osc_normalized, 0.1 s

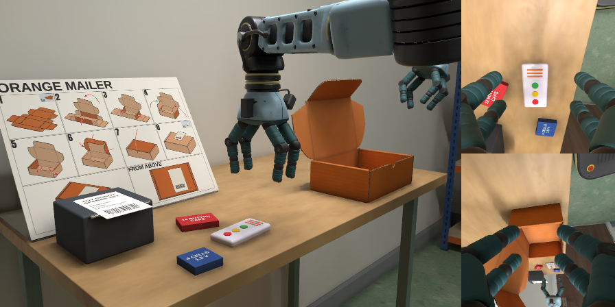R 399 -232 975, 16 47 -87, -95 31 0, 39, tips 19 -27 131, 19 28 131, -19 27 131, -19 -28 131. L 507 353 891, 0 1 -100, -100 9 1, 76, tips 19 46 131, 19 -46 131, -19 -46 131, -19 46 131. Base. Camera 120 947 1057, 60 -78 -19, -79 -61 -1

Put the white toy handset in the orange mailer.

[0.000, 0.000, 0.000, 0.000, 0.000, 0.000, 0.30, 0.000, 0.000, 0.000, 0.000, 0.000, 0.000, 0.000, 0.000, 0.000, 0.000, 0.000, 0.000, 0.015, 0.064, -0.028, -0.002, -0.004, 0.006, -0.37, 0.000, 0.000, 0.000, 0.000, 0.000, 0.000, 0.000, 0.000, 0.000, 0.000, 0.000, 0.000, 0.000, 0.000, 0.000]
